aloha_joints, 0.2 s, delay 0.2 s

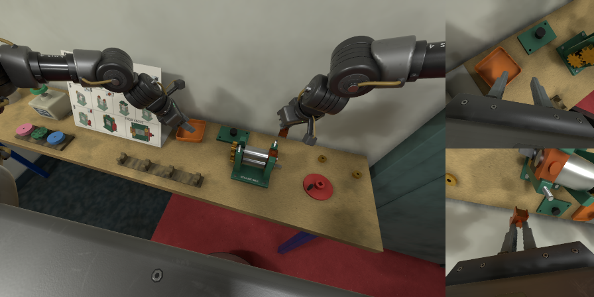R joints 107 19 -117 106 -53 -12 -30, 582 -97 1026, 38 18 -91, -43 90 0, 13. L joints 95 50 -110 111 -44 -8 -82, 555 236 981, 32 -38 -87, -76 -65 0, 48. Torso joints 798. Base. Head 12 54. Camera 122 15 1484, 57 13 -81, 21 -98 0
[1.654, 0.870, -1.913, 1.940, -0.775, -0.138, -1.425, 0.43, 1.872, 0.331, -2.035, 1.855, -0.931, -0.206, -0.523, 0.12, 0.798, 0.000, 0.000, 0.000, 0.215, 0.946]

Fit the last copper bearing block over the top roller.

[1.654, 0.870, -1.913, 1.941, -0.776, -0.139, -1.424, 0.43, 1.972, 0.145, -1.932, 1.952, -1.029, -0.161, -0.278, 0.00, 0.797, 0.000, 0.000, 0.000, 0.214, 0.946]
